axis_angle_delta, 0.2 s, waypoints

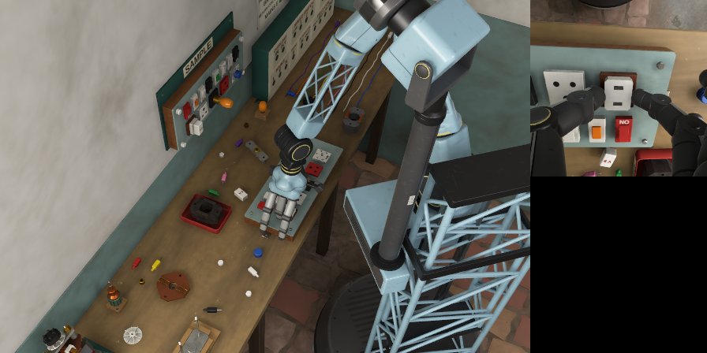R 250 375 864, -3 3 -100, -74 67 4, 29, tips 0 -28 174, 30 98 174, 0 25 177, -30 99 174. Camera -799 734 2347, 61 -17 -77, -26 -97 1

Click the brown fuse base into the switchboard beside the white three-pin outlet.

position: 0.0 0.2 -0.2; rotation: 0.55 -0.56 0.62 0.1; gripper: 3.9; thumb: 0.0 -0.4 0.0; index: 0.0 0.1 0.0; middle: 0.0 0.5 0.1; ring: 0.0 0.0 0.0
